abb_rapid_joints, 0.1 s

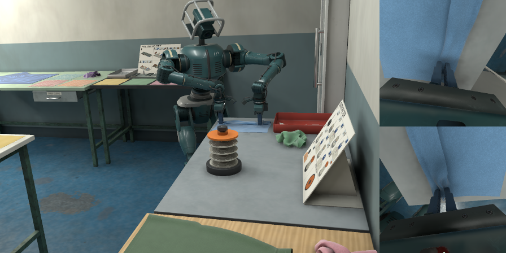R joints 91 19 -107 101 96 -70 20, 378 -12 17, -13 8 -99, 85 -50 -15, 13. L joints 92 30 -110 82 98 -80 -71, 493 176 16, -15 9 -99, -84 51 17, 8. Torso joints 319. Base. Camera 2468 -714 712, -92 23 -31, 26 96 -6
T_ROB_R: MoveAbsJ [90.6,18.5,-107.4,101.0,96.0,-69.8,20.2], vmax, fine, tool0;
T_ROB_R: g_MoveTo 12.6;
T_ROB_L: MoveAbsJ [91.8,29.6,-110.2,81.6,97.9,-80.4,-71.0], vmax, fine, tool0;
T_ROB_L: g_MoveTo 7.9;
Set_torso [319.2];
Set_base [0.0,0.0,0.0];

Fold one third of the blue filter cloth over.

T_ROB_R: MoveAbsJ [90.3,18.8,-107.6,100.7,95.7,-69.5,19.8], vmax, fine, tool0;
T_ROB_R: g_MoveTo 9.6;
T_ROB_L: MoveAbsJ [91.5,29.2,-110.2,80.8,97.9,-80.3,-71.4], vmax, fine, tool0;
T_ROB_L: g_MoveTo 4.9;
Set_base [0.0,0.1,0.0];
